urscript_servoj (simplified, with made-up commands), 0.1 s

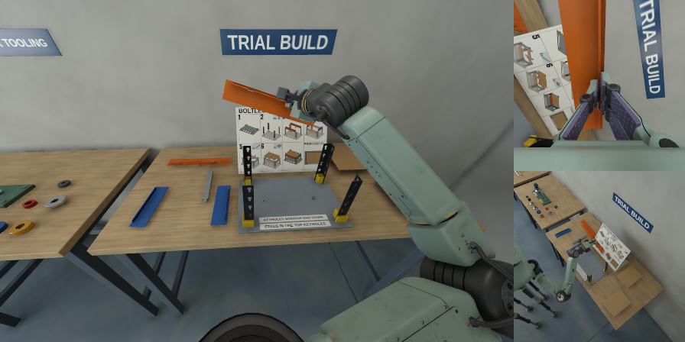R joints 80 89 -51 116 -111 60 -38, 789 -150 349, 96 12 -27, 29 -30 91, 2. Torso joints 614. Base. Head -4 38. Camera 243 -6 507, 79 -6 -61, -7 -100 0
servoj([1.3884, 1.5572, -0.8903, 2.0293, -1.9365, 1.0538, -0.6576])
rq_move(250)
set_torso([0.614])
set_base([0.000, 0.000, 0.0000])
set_head([-0.0701, 0.6571])

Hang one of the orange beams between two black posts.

servoj([1.4740, 1.4623, -0.9425, 2.1188, -2.1469, 0.9358, -0.7514])
rq_move(255)
